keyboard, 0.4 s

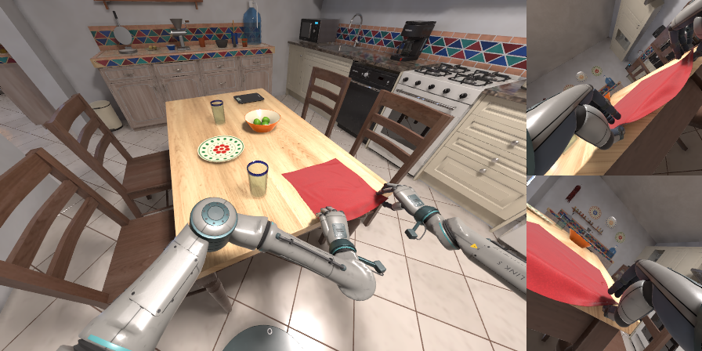R 453 523 434, -17 76 63, -19 -65 74, 18, tips 16 30 122, 21 62 122, 4 65 123, -12 63 119, -27 65 108. L 226 522 333, 2 77 64, -2 64 -77, 12, tips 15 -33 122, 21 -60 122, 4 -61 123, -12 -60 119, -28 -63 108. Camera 539, 0 69 73, 100 0 0

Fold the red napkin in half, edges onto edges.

R> d2 f4 s4 x11 thumb 0 7 0 index 0 -2 0 middle 0 -5 0 ring 0 -7 0 little 0 -7 0 L> f3 s2 x11 thumb 0 -7 0 index 0 4 -1 middle 0 6 0 ring 0 8 1 little 0 8 -1
